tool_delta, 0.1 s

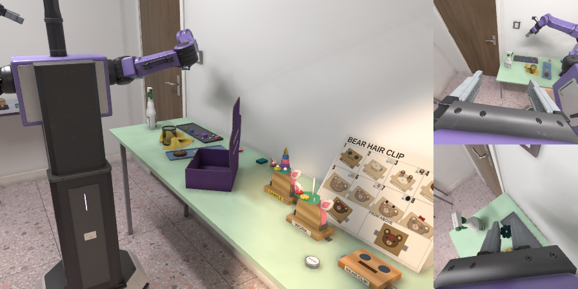R -172 266 2018, -5 79 61, 100 1 7, 24. L -902 10 1706, 67 47 57, 58 15 -80, 94. Base. Camera 647, 0 34 94, 100 0 0

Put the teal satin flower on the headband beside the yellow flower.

R505501488500500500499 L500499501 B500500500
